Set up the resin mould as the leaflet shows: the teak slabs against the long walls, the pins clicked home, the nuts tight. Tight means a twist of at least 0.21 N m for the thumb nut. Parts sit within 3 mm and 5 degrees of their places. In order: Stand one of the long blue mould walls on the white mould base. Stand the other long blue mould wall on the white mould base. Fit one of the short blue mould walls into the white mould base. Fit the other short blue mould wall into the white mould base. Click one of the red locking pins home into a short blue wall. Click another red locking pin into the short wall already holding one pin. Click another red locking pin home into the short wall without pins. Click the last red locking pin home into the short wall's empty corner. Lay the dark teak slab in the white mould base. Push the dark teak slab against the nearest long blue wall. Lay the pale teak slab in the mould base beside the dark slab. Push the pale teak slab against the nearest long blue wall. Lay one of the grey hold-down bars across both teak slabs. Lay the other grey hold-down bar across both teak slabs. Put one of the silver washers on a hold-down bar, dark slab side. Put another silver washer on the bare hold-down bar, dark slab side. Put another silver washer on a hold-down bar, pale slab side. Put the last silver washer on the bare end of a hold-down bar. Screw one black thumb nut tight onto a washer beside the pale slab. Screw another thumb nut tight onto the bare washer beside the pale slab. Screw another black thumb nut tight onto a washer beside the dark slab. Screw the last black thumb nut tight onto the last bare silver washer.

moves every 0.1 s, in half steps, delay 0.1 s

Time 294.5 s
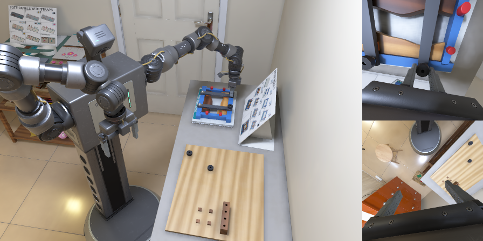C542 R448697437500600500569500572110e382610427 L576801644500600500541500591030e524697631

L499498502500616500500
L499498502500622500500
L499498502501624498500
L500498503501622498500
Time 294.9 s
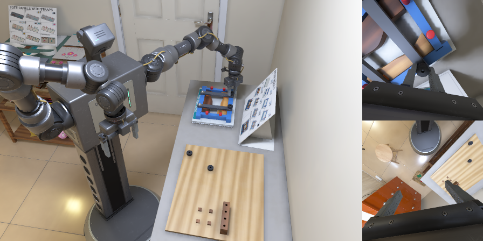C542 R448697437500600500569500572110e382610427 L575801644500600500598500517030e525696631

L500498503500622500500
L500498503501620498500e498500499
L502498504501622498500
L503498503501622498500
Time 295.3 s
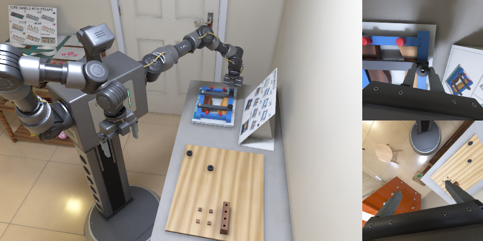C542 R448697437500600500569500572110e382610427 L575801644500600500583500445030e525695631

L503498503501622498500
L503498503500620497500
L503498503500622497500
L504498501500622497500
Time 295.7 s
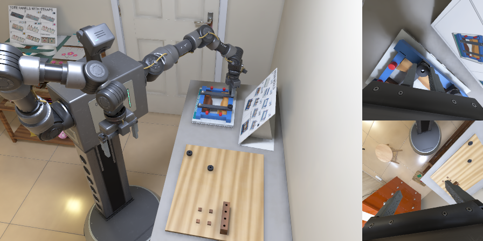C542 R448697437500600500569500572110e382610427 L575801644500600500510500400030e526694630

L504498501500622500500
L503498500500622500500
L503498500500620497500e497498503
L503498500498620499500
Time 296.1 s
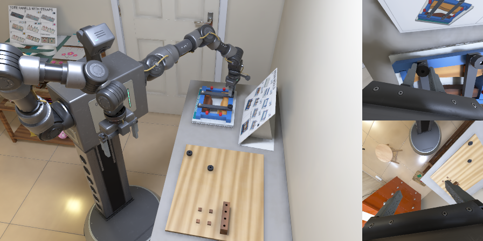C542 R448697437500600500569500572110e382610427 L575801644500600500430500429030e526693629

L503498500498610499500
L501498498498574499500
L501498498500534500500
hold
